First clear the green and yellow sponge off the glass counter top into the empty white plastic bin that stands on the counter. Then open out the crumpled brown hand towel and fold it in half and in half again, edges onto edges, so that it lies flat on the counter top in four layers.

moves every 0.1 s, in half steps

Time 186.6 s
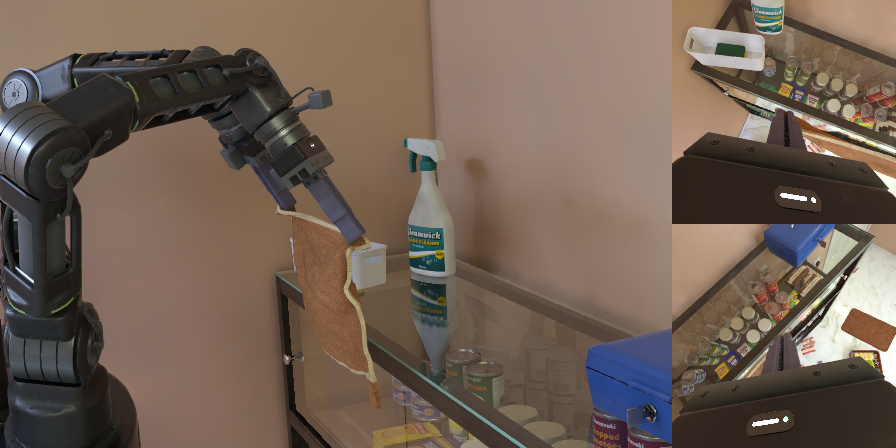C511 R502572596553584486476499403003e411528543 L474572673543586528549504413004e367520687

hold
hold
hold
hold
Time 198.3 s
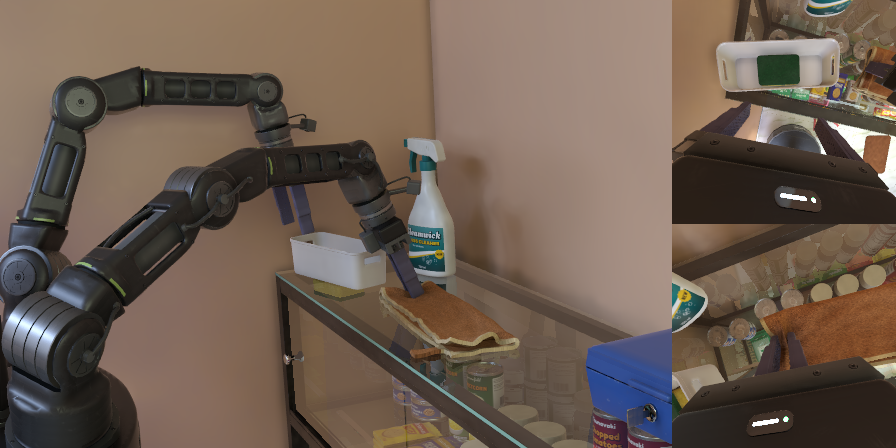C511 R527620696537592510525500403015e444559628 L475593731518598506535499406110e384525695

hold
hold
R498504498500498502496
hold
R499506496500500500497
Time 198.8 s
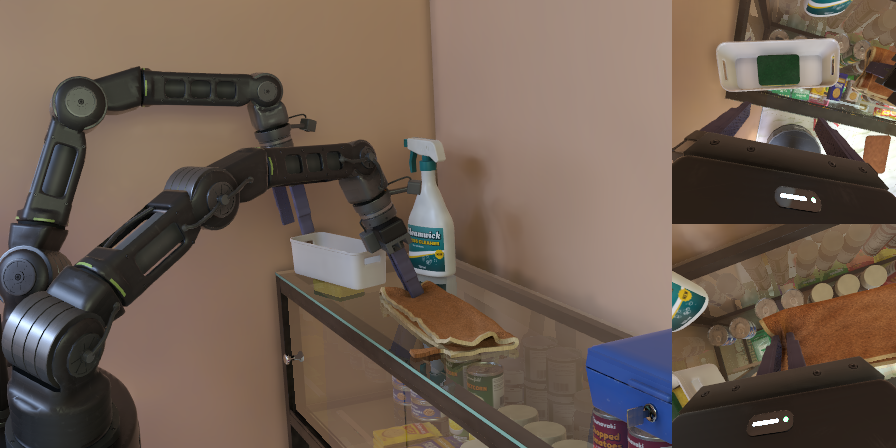C511 R527620696536593510526500404012e444559628 L475593730518598506535499406110e384525695

hold
R497506496498500500497
hold
hold
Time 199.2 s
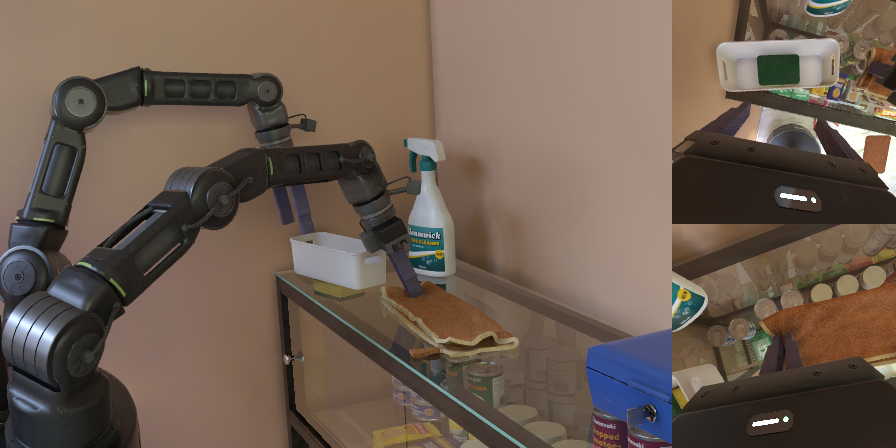C511 R528620696537592509526499403007e444559628 L475593730518598506535499406110e384525695

hold
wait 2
R501484486504500501500
R503460473509500502500
R507434460511502504500
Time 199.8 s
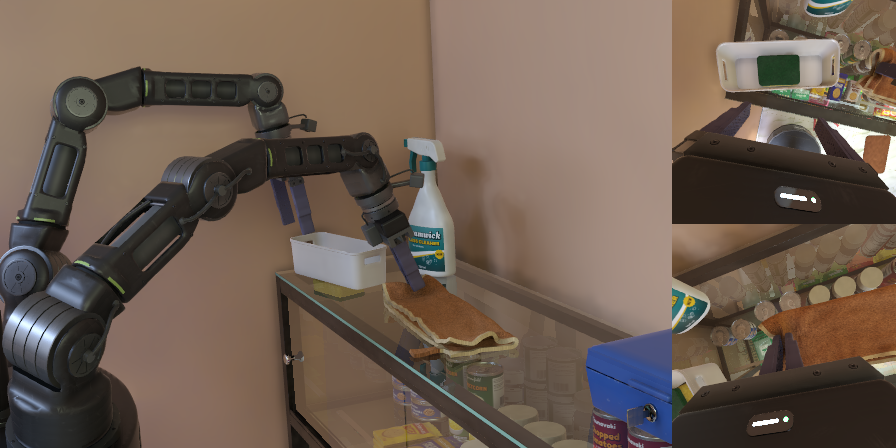C511 R528616693536593512526502403007e444555625 L475593731518598506535499406110e384525695

R509420451513502504500
R513422441517500505500
R515430430521500504500
R518442421523500504500
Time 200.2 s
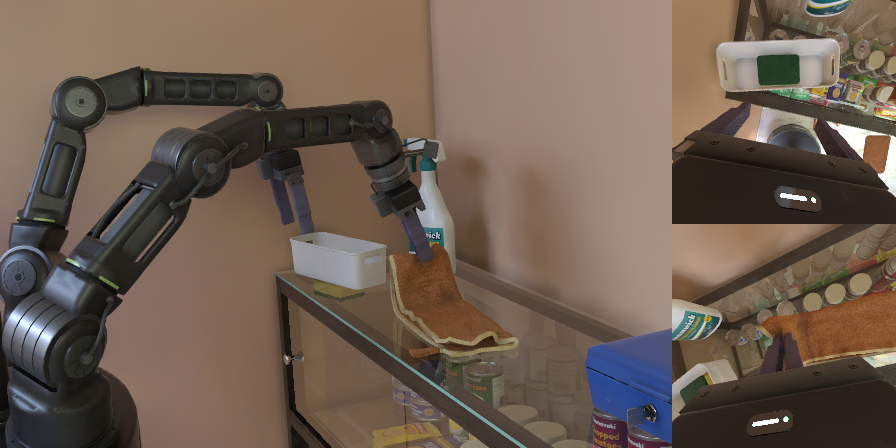C511 R532598679533591526525518405007e444543611 L475593730518598506535499406110e383525695

R517454417523500506500
R520466411526500507500
R520478409528500507500
R520494409527500505500
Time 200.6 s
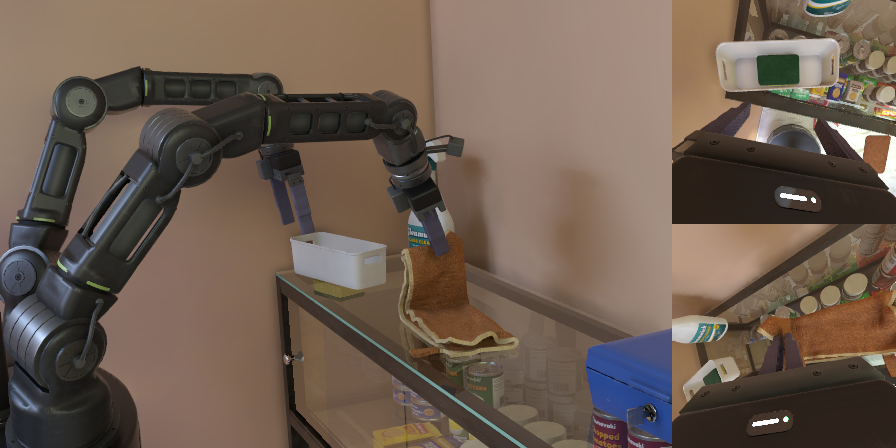C511 R537592659529586543524538410007e444535591 L475593730518598506535499406110e383525695

R520508409525502505500
R520522413525502505500
R519534417525500505500
R518544419523500506500
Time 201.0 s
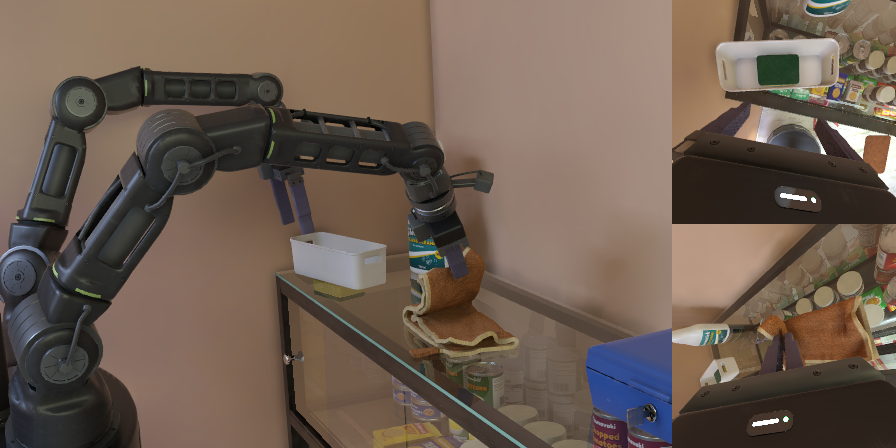C511 R542598640525577559521555419007e445535575 L475593730518598506535500406110e384525695

R516552422523500504500
R517552426523500504500
R515550428521500504500
R512542443517500503500
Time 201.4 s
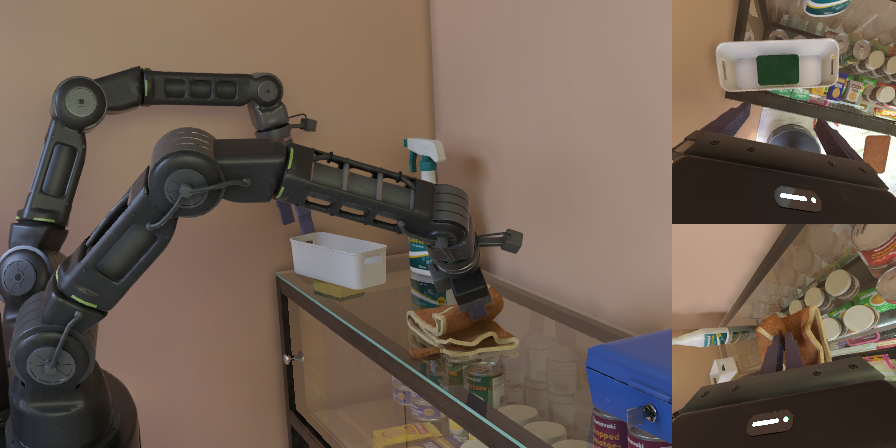C511 R547610624523567570518568429007e449540565 L475593730518598506535500406110e383525695

R508530458513500502500
R502514479
hold
hold
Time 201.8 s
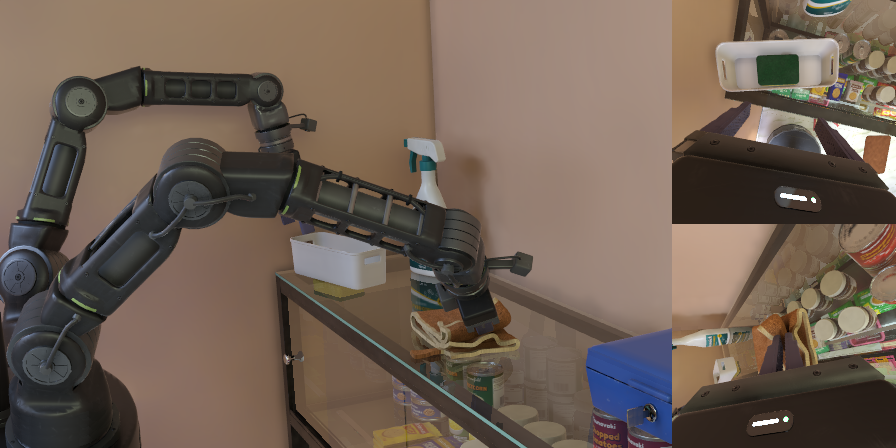C511 R548613620523564573518571432007e452544562 L475593730518598506535500406110e383525695

hold
hold
R498498500500500500519
hold
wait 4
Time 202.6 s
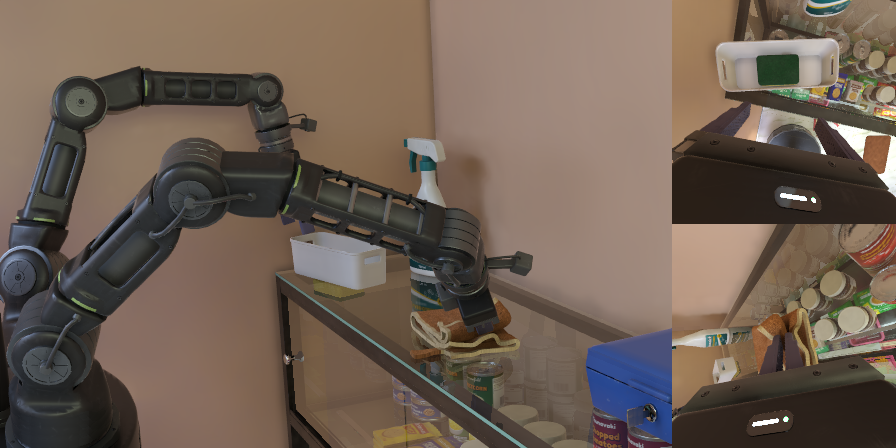C511 R548613620523565573518571432009e452543562 L475593730518598506535500406110e383525695

hold
hold
hold
hold
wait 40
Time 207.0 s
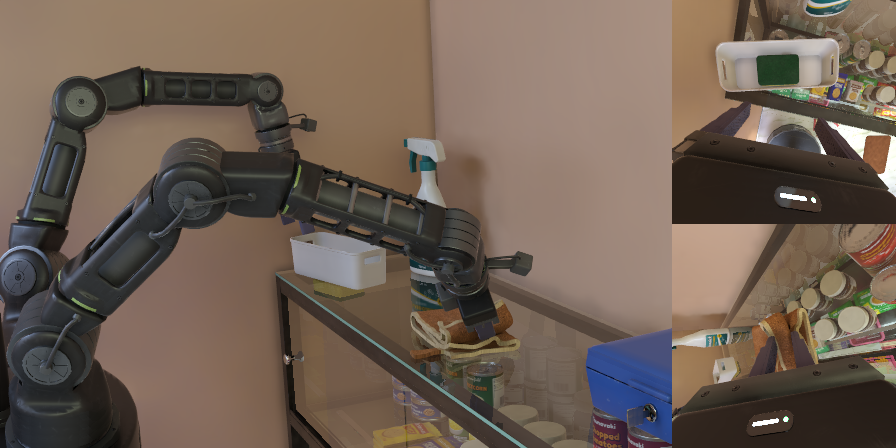C511 R548613620523564573518571432026e452544562 L475593730518598506535500406110e383525695

R498488490
R495472474
R486456458496500499540
R470444449487500496540
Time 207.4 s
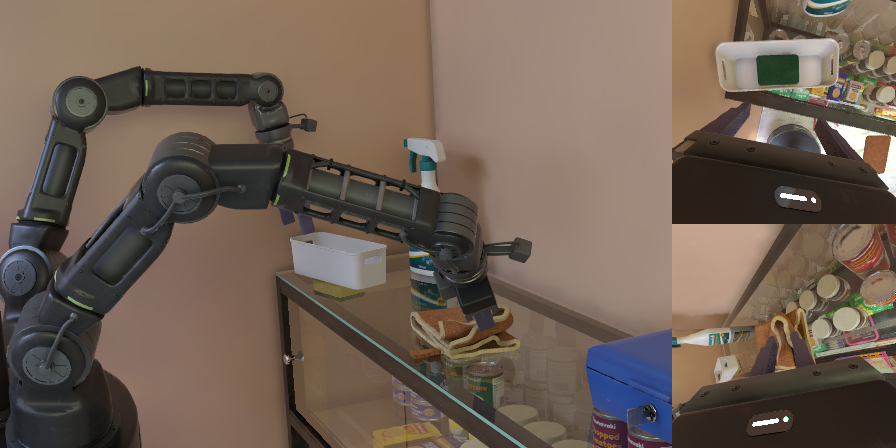C511 R546606613523566571519569430026e449541560 L475593730518598506535500406110e383525695

R457446453479498494540
R448458463472496491540
R444470472468496492540
R443474476468496492540
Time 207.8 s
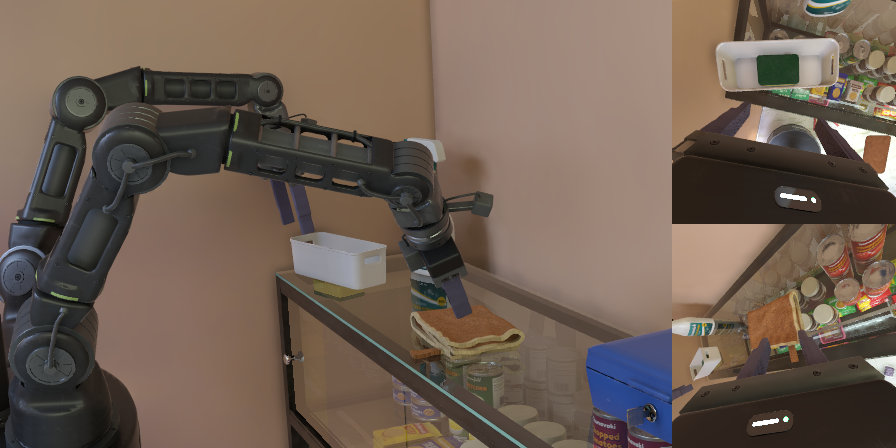C511 R536598606527577558524554419049e435531559 L475593730518598506535500406110e384525695

R443474476468496490540
R443474478468496490540
R443474478468496492540
R443476476468496492534
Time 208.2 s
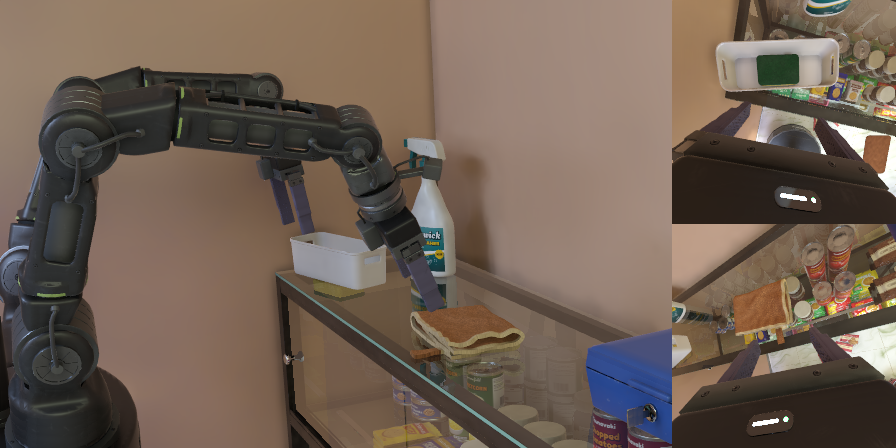C511 R523592599533587537530527409089e420525557 L475593730518598506535500406110e384525695

R443476476468496492500
R443476478468496492500
R450478481472496493500
R463482485479498494500
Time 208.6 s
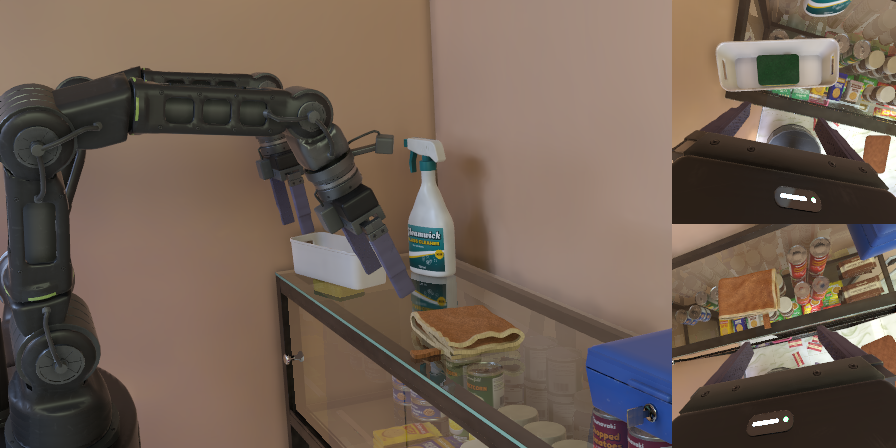C511 R512587595539590518534504406110e407524553 L475593730518598506535500406110e384525695

R475490488485498497500
hold
hold
hold
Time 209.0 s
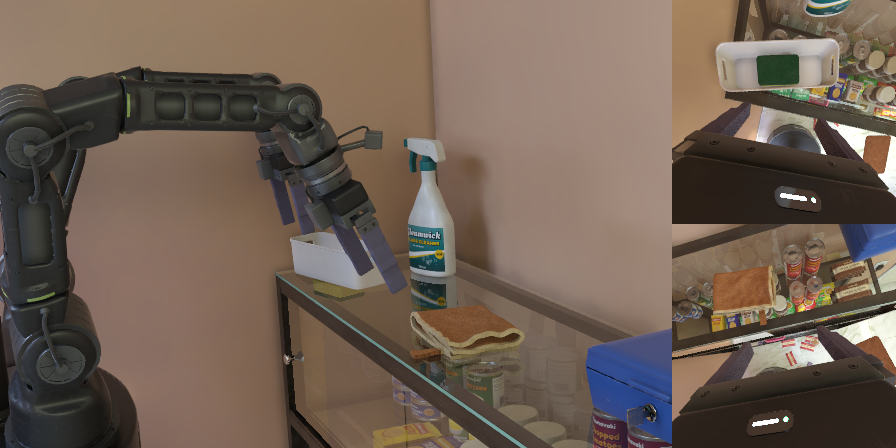C511 R510586594540591514535500406110e404524552 L475593730518598506535500406110e384525695

hold
hold
hold
R496498501
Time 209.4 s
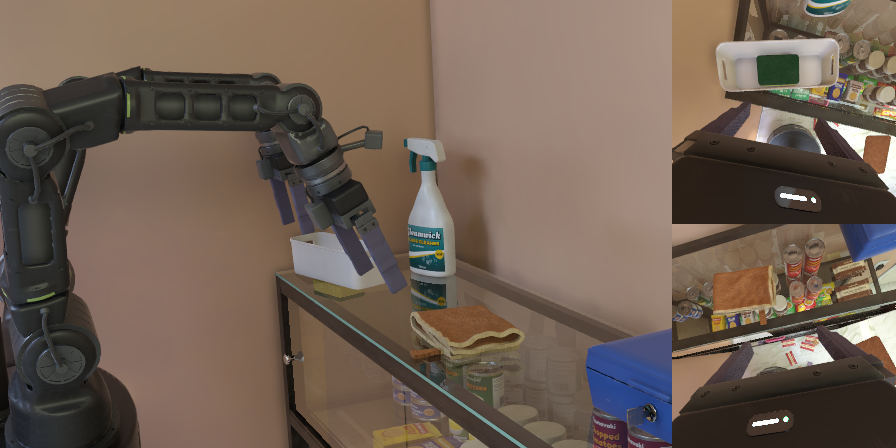C511 R510586594539591514535500406110e404524552 L475593730518598506535500406110e384525695

hold
hold
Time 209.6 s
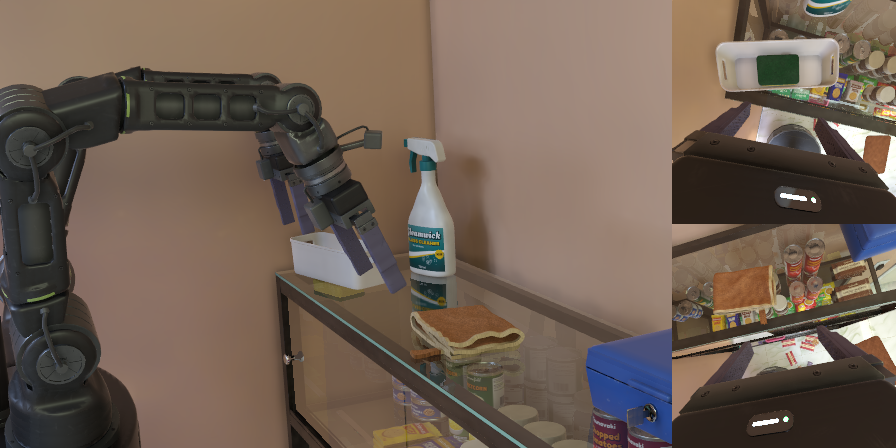C511 R509586594539591514535500406110e404524552 L475593730518598506535500406110e384525695

hold
hold
hold
hold
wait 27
done
